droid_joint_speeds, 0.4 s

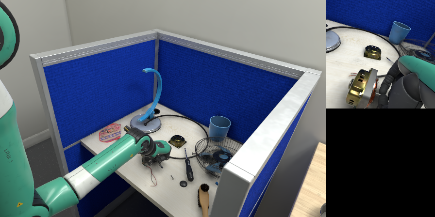R joints -44 -10 106 -1 -58 21, 403 354 24, -10 19 -98, 89 45 0, 0, tips 23 48 132, 28 67 134, 8 50 101. Camera 340 -354 751, 10 84 -53, 100 -8 6

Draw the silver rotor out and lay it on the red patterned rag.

[0.10, -0.02, 0.03, 0.08, -0.01, -0.12, 1.00, 0.000, 0.000, 0.000, 0.000, 0.000, 0.000, 0.000, 0.000, 0.000]
